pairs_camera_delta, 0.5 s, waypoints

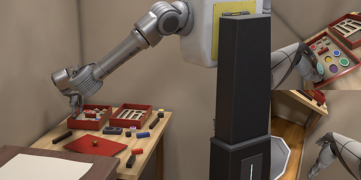R 470 199 1931, 13 97 21, -76 -4 65, 104, tips 9 -10 133, 25 112 135, 7 113 135, -11 113 131. L -292 117 1906, 11 97 21, -20 23 -95, 42, tips 12 -9 134, 16 -88 136, 7 -48 74, -11 -44 67. Base. Camera 1519, -2 -96 -29

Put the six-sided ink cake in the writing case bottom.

R: position x=+0 y=+0 z=+0 rotation rx=+0.0 ry=+0.0 rz=+0.1 thumb thumb_x=+0 thumb_y=+0 thumb_z=+0 index index_x=+0 index_y=+0 index_z=+0 middle middle_x=+0 middle_y=+0 middle_z=+0 ring ring_x=+0 ring_y=+0 ring_z=+0 | L: position x=+162 y=+5 z=-98 rotation rx=+4.1 ry=+1.7 rz=+3.6 grip=-4 thumb thumb_x=+0 thumb_y=-3 thumb_z=+0 index index_x=+0 index_y=-1 index_z=+0 middle middle_x=+0 middle_y=+1 middle_z=+6 ring ring_x=+0 ring_y=+0 ring_z=+4 | base forward=+0 left=+0 turn_left=+0.0
